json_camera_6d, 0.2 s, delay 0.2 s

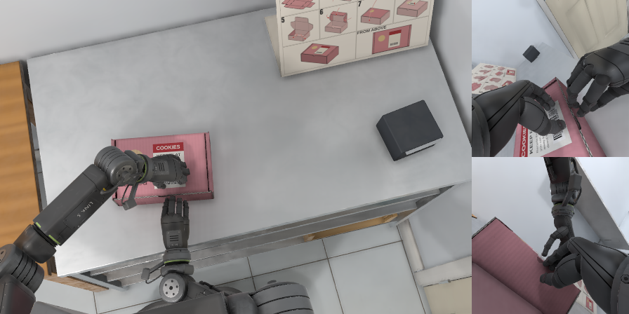R -159 120 1355, -6 -57 82, -6 -82 -57, 14, tips 12 26 106, 19 52 108, 3 53 107, -11 52 104, -25 54 94. L -154 60 1347, 1 29 96, -98 22 -5, 30, tips 17 -17 105, 17 -59 105, 4 -59 105, -11 -59 102, -23 -61 92. Base. Camera 1402, 0 -29 -96
{"right": {"position": [-0.159, 0.120, 1.355], "rotation": [-0.996, 0.082, -0.020, -0.055, -0.817, -0.574], "gripper": 0.014, "thumb": [0.012, 0.026, 0.106], "index": [0.019, 0.052, 0.108], "middle": [0.003, 0.053, 0.107], "ring": [-0.011, 0.052, 0.104], "little": [-0.025, 0.054, 0.094]}, "left": {"position": [-0.154, 0.060, 1.347], "rotation": [0.221, 0.934, -0.281, -0.975, 0.215, -0.051], "gripper": 0.030, "thumb": [0.017, -0.017, 0.105], "index": [0.017, -0.059, 0.105], "middle": [0.004, -0.059, 0.105], "ring": [-0.011, -0.059, 0.102], "little": [-0.023, -0.061, 0.092]}, "base": [0.000, 0.000, 0.000]}

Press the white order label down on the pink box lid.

{"right": {"position": [-0.112, 0.140, 1.315], "rotation": [-0.996, 0.082, -0.016, -0.056, -0.793, -0.607], "gripper": 0.058, "thumb": [0.012, 0.005, 0.104], "index": [0.018, 0.076, 0.106], "middle": [0.003, 0.073, 0.106], "ring": [-0.011, 0.075, 0.102], "little": [-0.023, 0.075, 0.091]}, "left": {"position": [-0.188, 0.035, 1.309], "rotation": [0.274, 0.922, -0.274, -0.962, 0.266, -0.066], "gripper": 0.053, "thumb": [0.013, -0.005, 0.105], "index": [0.018, -0.073, 0.105], "middle": [0.004, -0.073, 0.105], "ring": [-0.011, -0.072, 0.102], "little": [-0.023, -0.075, 0.092]}, "base": [0.000, 0.000, 0.000]}
